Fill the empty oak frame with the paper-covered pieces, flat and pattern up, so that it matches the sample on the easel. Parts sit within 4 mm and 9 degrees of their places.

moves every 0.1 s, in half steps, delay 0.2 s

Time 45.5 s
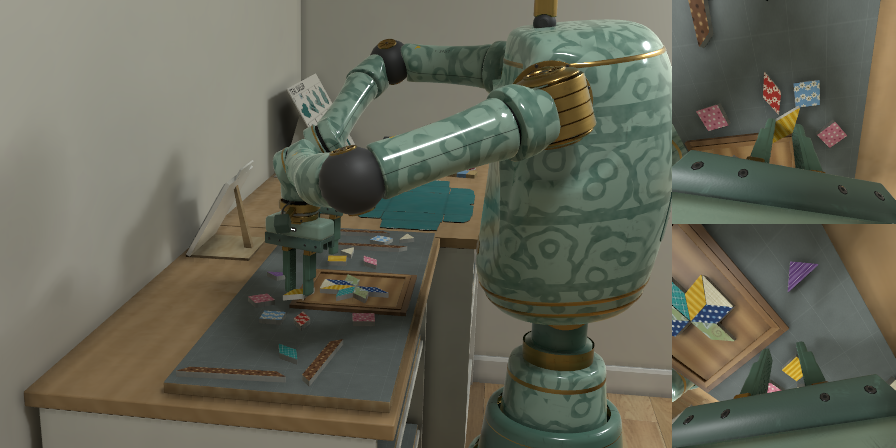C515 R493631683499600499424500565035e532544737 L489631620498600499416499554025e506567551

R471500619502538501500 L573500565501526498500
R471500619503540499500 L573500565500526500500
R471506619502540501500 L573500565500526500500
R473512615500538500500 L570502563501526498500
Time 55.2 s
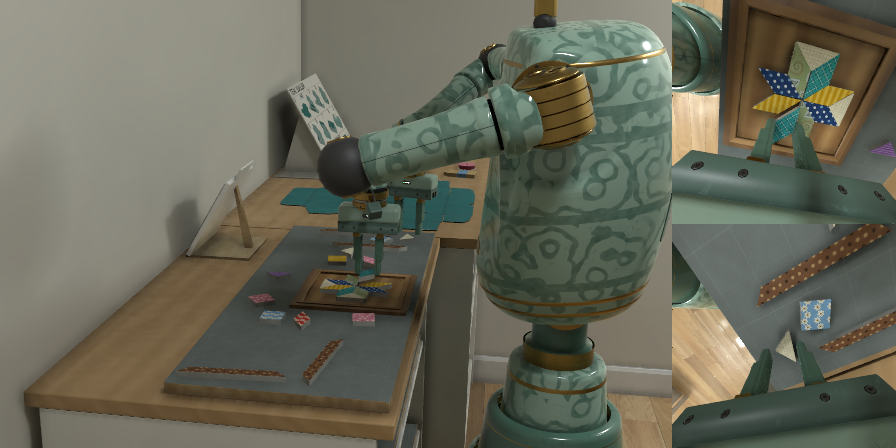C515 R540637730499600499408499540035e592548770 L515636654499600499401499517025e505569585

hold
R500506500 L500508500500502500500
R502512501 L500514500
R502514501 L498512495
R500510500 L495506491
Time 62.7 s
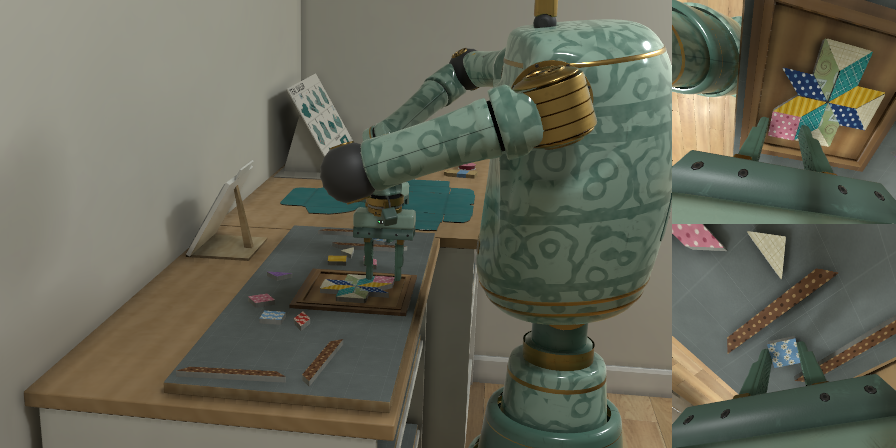C515 R525640726499600499415500553037e576551767 L523638655500600499402500518042e507572586

R499470460500476500500 L481470480
R497470430500458500500 L465472466
R495474403500444500500 L450482455
R493480387500436500500e408496461 L443492447500498500500
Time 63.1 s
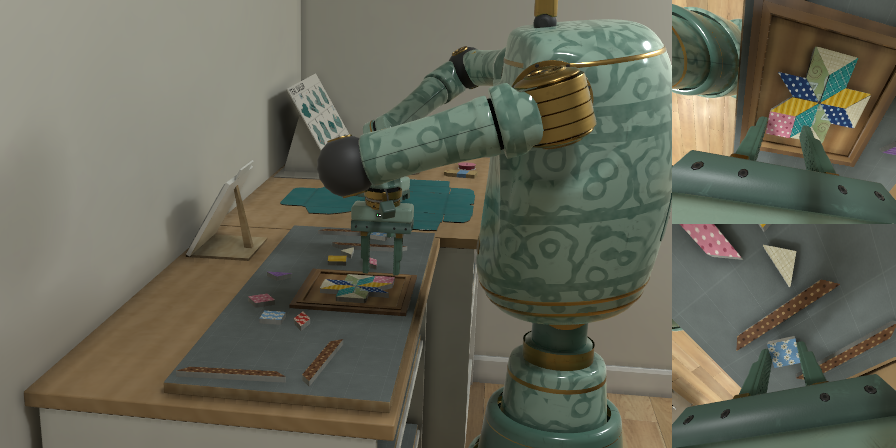C515 R525635720499600499409500542036e572550766 L519633652499600499402499518046e504567582

R493490382500432500500 L439498445
R493496382500430500500 L439500445
R495498383498430499500 L439500445
R495498383498430499500 L439500445e506504445
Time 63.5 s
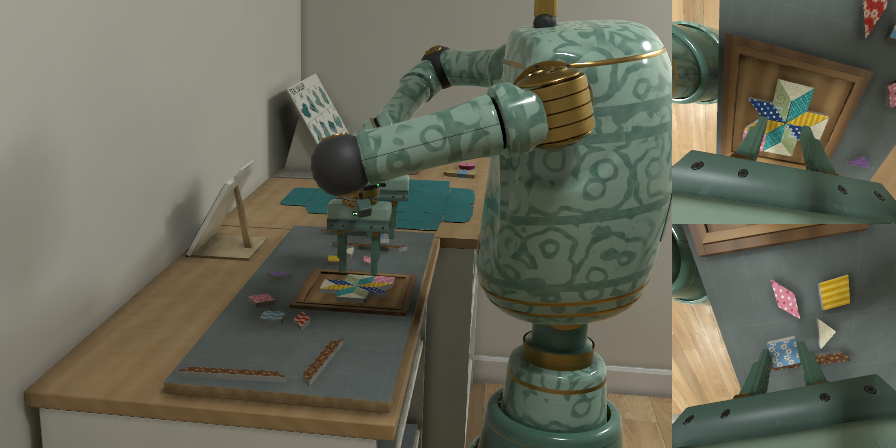C515 R523632696500600500400500494036e551550755 L507632641499600499401499517046e503566569

R495498383500432500500 L439500445
R495500383499432502500 L439500445
R495500383497432501500 L439498445
R495500383498430499500 L441500446
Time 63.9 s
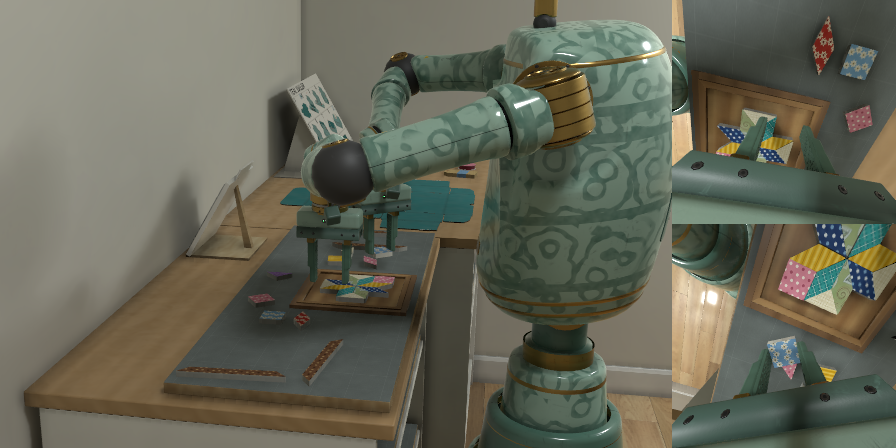C515 R523632671500600500416500445036e532553736 L494632629499600499401499517046e505566558

R493500382498430499500 L439506445
R493502387499434502500 L441512446499498502500
R495510403499444502500 L450516455
R495516425497454501500 L461518464
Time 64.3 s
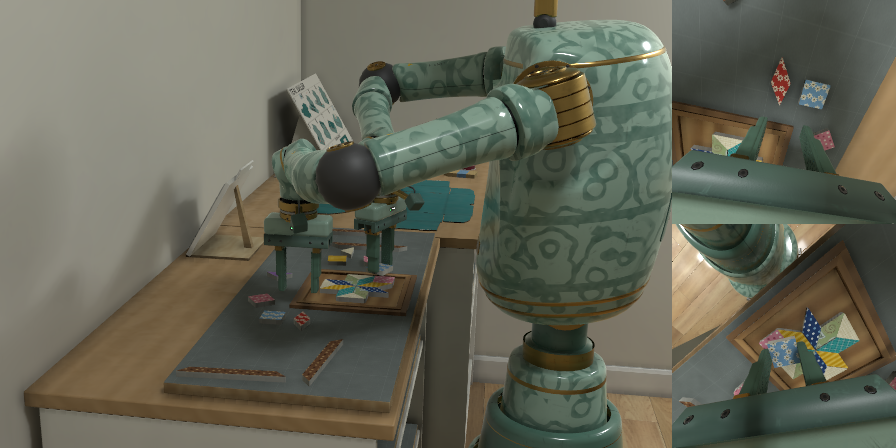C515 R522632645501600500455501411036e521556712 L481633617499600499401500517046e507566550

R496516456497472501500 L475516477
R499512479497488501500 L489512490
R500506496500496500500
R500502500
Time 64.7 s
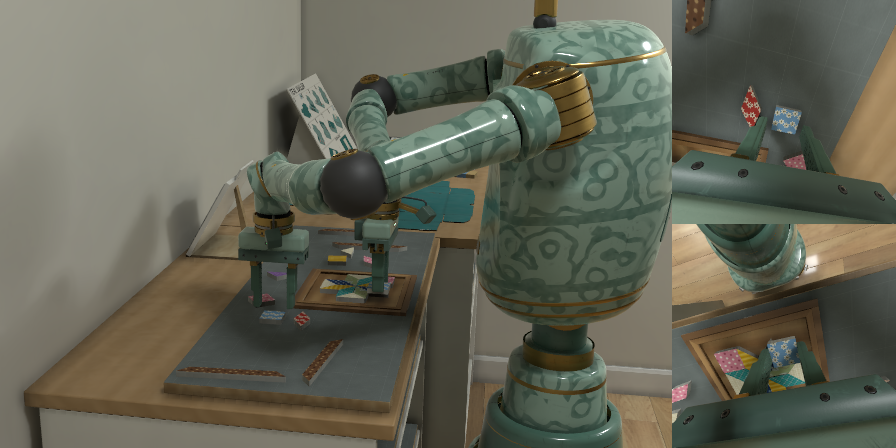C515 R521635631500600500482500402036e520560702 L474636610499600499401499516046e508568548

hold
hold
hold
hold
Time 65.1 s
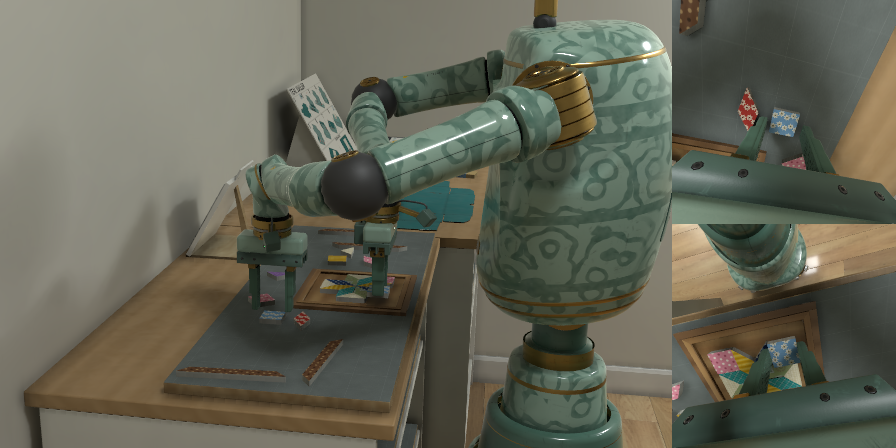C515 R521635631500600500483500401036e520561701 L474637610499600499401499516046e508568548

R501500503
hold
L501498503
hold
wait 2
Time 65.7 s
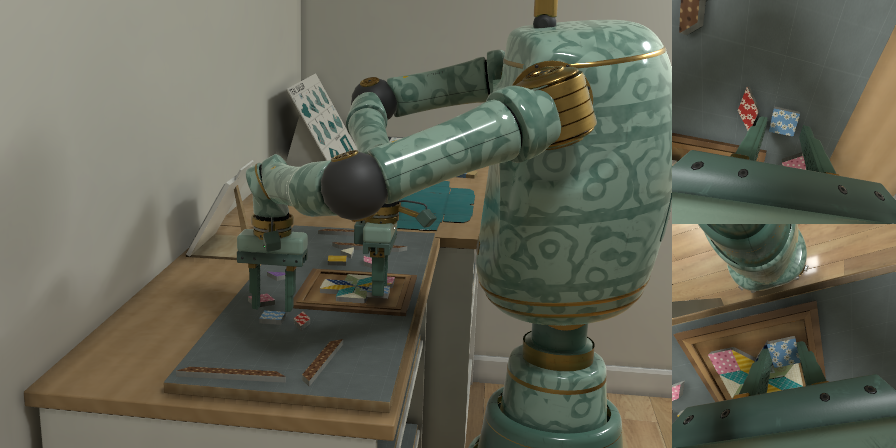C515 R521636631500600500483500401036e520561702 L474637610499600499401499516046e508568549

R502506501 L501506498503500499500
R502514501497502501500 L501514498
R498512504 L500514500
R497506505 L502512501
R498502504
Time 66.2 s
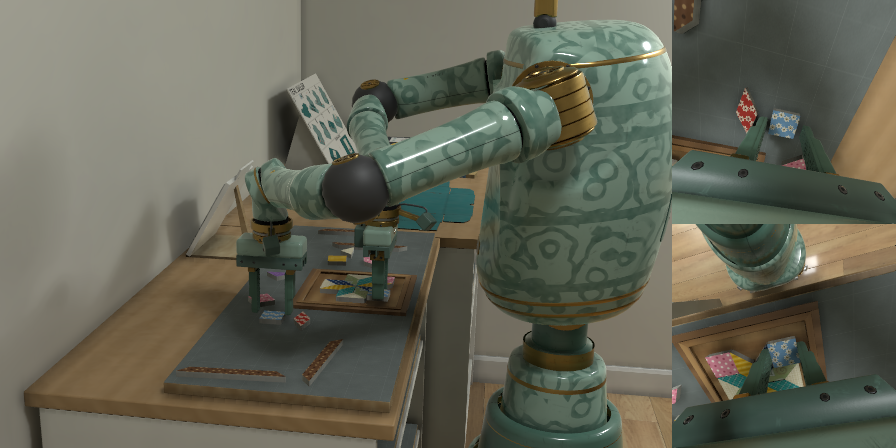C515 R521638631500600499482499402036e520562702 L473639610499600500401499516046e508569548

R501500503500500500510 L502502501500500500486
R502500501500500500506
hold
hold
